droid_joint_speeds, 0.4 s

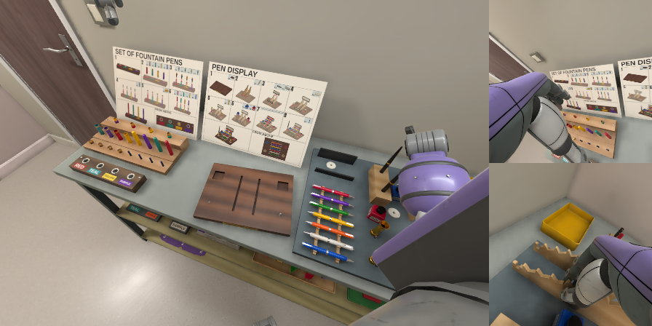R joints 9 32 39 86 -10 -94 86, 230 -661 67, 12 -8 -99, -57 -82 0, 3, tips 15 35 125, 21 54 126, 4 53 126, -13 51 122. L joints 108 11 -53 71 50 -105 45, 574 32 505, 0 0 -100, -100 0 0, 96, tips 15 12 123, 21 -106 124, 4 -106 125, -13 -107 122. Torso joints 519. Base. Head -21 50. Camera 99 -27 591, 60 -23 -77, -36 -93 0

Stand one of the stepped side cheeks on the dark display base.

[0.00, 0.03, 0.03, 0.10, 0.02, -0.11, -0.05, 1.00, 0.013, 0.086, -0.057, -0.004, -0.048, -0.028, 0.002, -0.027, -0.017, 0.002, -0.014, -0.006, 0.00, 0.00, 0.00, 0.00, 0.00, 0.00, 0.00, 0.00, 0.000, 0.000, 0.000, 0.000, 0.000, 0.000, 0.000, 0.000, 0.000, 0.000, 0.000, 0.000, 0.000, 0.000, 0.000, 0.000, 0.00, 0.00]
